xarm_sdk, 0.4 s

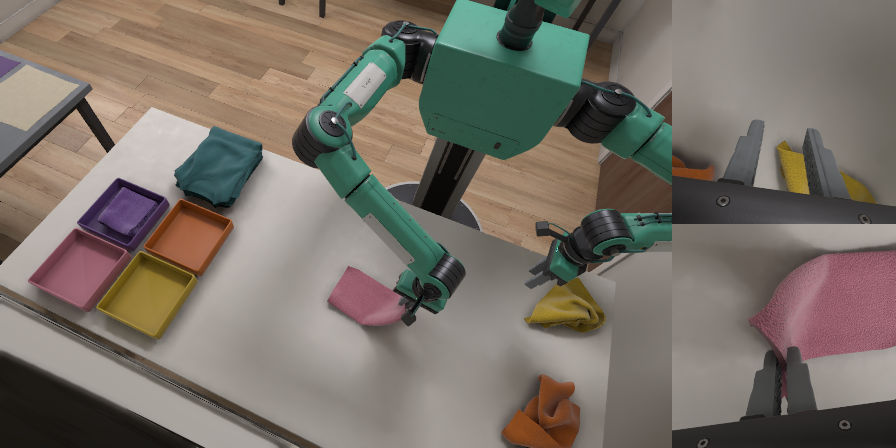R 587 2 99, 0 -18 -98, -4 -98 18, 6. L 433 254 182, 15 -20 -97, -97 14 -18, 34. Base. Camera 974 -59 1049, -47 -17 -86, -40 91 4
right.set_servo_cartesian([586.5, 1.5, 99.4, 169.6, -0.3, -2.2])
right.set_gripper_position(46)
left.set_servo_cartesian([432.7, 254.1, 182.1, -169.6, -10.3, -99.9])
left.set_gripper_position(264)
base.move(0.0, 0.0, 0.0)

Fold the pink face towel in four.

right.set_servo_cartesian([586.0, -21.4, 116.1, 175.1, -0.1, -2.6])
right.set_gripper_position(41)
left.set_servo_cartesian([432.7, 254.2, 182.0, -169.6, -10.3, -99.9])
